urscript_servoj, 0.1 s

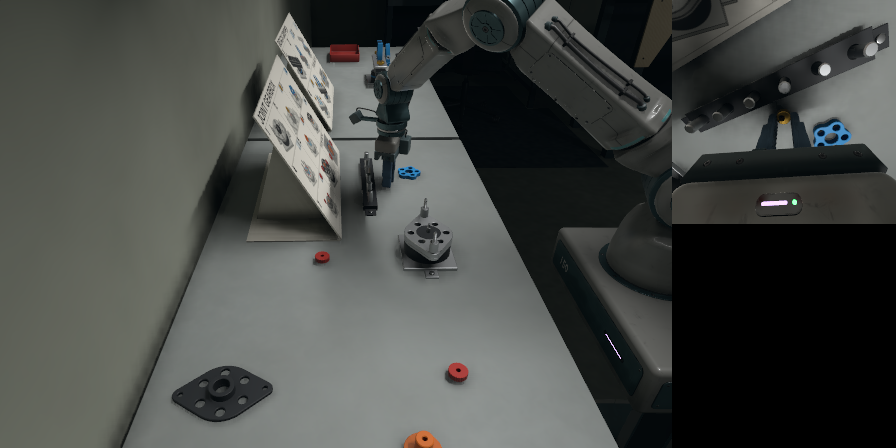R joints 20 49 -35 91 34 51 -50, 476 -384 15, 1 1 -100, -31 -95 -1, 19. Torso joints 482. Camera 572 650 563, 2 -84 -55, -100 -2 -1
servoj([0.3497, 0.8595, -0.6029, 1.5871, 0.6005, 0.8867, -0.8667])
rq_move(212)
set_torso([0.482])

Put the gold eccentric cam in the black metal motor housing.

servoj([0.3497, 0.8615, -0.6041, 1.5864, 0.6013, 0.8869, -0.8626])
rq_move(254)
